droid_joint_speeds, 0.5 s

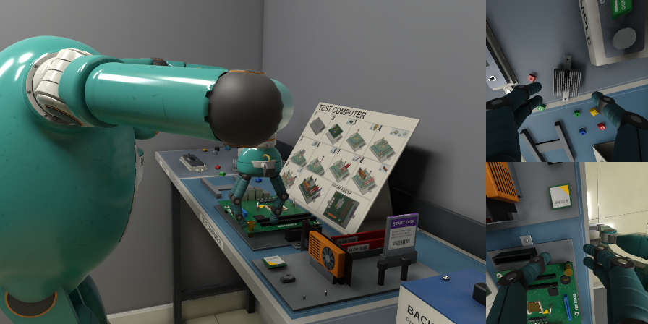R joints 69 75 -59 128 -93 88 74, 356 -238 923, 0 0 -100, -99 10 0, 51, tips 0 -35 150, 12 33 151, -12 33 150. L joints 83 68 -72 69 -86 86 0, 554 397 938, -1 1 -100, 94 -33 -1, 75, tips 0 47 145, 12 -46 146, -12 -46 147. Torso joints 475. Base. Camera 45 -966 1223, 35 91 -23, 94 -35 2

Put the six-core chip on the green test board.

[0.00, 0.00, 0.00, 0.00, 0.00, 0.00, 0.00, 0.00, 0.000, -0.044, -0.009, 0.000, 0.045, -0.008, 0.000, 0.039, -0.010, 0.00, 0.00, 0.00, 0.00, 0.00, 0.00, 0.00, 0.40, 0.000, 0.000, 0.000, 0.000, 0.000, 0.000, 0.000, 0.000, 0.000, 0.000, 0.000, 0.000, 0.000]
